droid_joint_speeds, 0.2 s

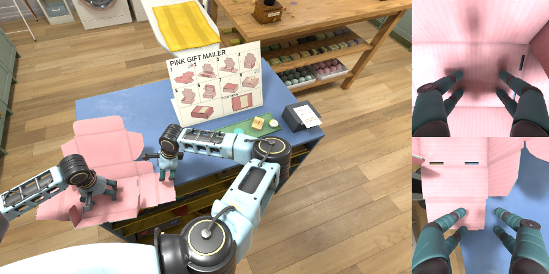R joints 70 57 -94 109 80 -63 56, 425 -174 834, 2 24 -97, 100 -7 0, 48, tips 19 -32 131, 19 32 131, -19 31 131, -19 -32 131. L joints 50 29 -75 104 55 -93 -25, 395 63 817, 0 0 -100, 8 100 0, 59, tips 19 39 131, 19 -37 131, -19 -39 131, -19 38 131. Torso joints 710. Base. Camera 26 -212 1627, 53 -17 -83, -27 -96 2

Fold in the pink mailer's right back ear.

[0.00, -0.38, 0.03, -0.27, -0.06, -0.11, 0.13, 0.57, 0.000, 0.000, 0.000, 0.000, 0.000, 0.000, 0.000, 0.000, 0.000, 0.000, 0.000, 0.000, 0.00, 0.00, 0.00, 0.01, 0.00, 0.00, 0.01, 0.43, 0.000, 0.000, 0.000, 0.000, 0.000, 0.000, 0.000, 0.005, -0.004, 0.000, 0.000, 0.000, 0.000, 0.000, 0.000, 0.00]
